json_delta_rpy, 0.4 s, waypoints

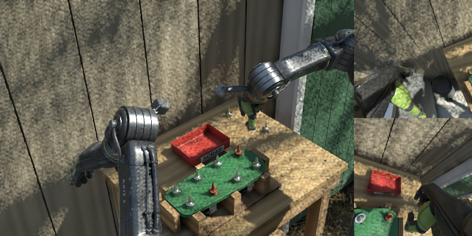R 450 -246 156, -1 -1 -100, 64 -77 0, 23, tips 16 21 107, 17 73 107, 6 44 75, -10 40 66, -21 39 59. L 549 202 260, 0 0 -100, -100 0 0, 96, tips 15 12 123, 21 -106 124, 4 -106 125, -13 -107 122, -28 -104 102. Base. Camera 32 691 918, 46 -67 -59, -85 -53 -6

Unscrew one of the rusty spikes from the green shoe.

{"right": {"position": {"x": -6.5, "y": 37.8, "z": -39.3}, "rotation": {"roll": 0.0, "pitch": 0.0, "yaw": -15.3}, "thumb": {"thumb_x": 0.0, "thumb_y": -0.2, "thumb_z": -0.6}, "index": {"index_x": 0.0, "index_y": 0.2, "index_z": 0.1}, "middle": {"middle_x": 0.0, "middle_y": 0.0, "middle_z": -0.4}, "ring": {"ring_x": -0.1, "ring_y": 0.0, "ring_z": -0.2}, "little": {"little_x": 0.4, "little_y": 0.0, "little_z": 0.2}}, "left": {"position": {"x": 0.8, "y": 1.2, "z": -1.0}}, "base": {"forward": -0.1, "left": 0.0, "turn_left": 0.0}}
